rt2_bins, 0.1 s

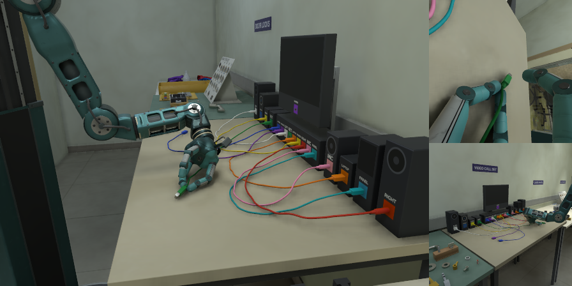R 435 6 866, -9 -89 -45, -88 -14 45, 25, tips 0 -8 153, 40 23 152, -7 4 151. Base. Camera 694 -684 1210, -25 92 -30, 97 25 -3

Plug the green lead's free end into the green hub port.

0 126 128 128 128 128 128 209 128 128 128 128 128 128 127 129 129 128 128 128
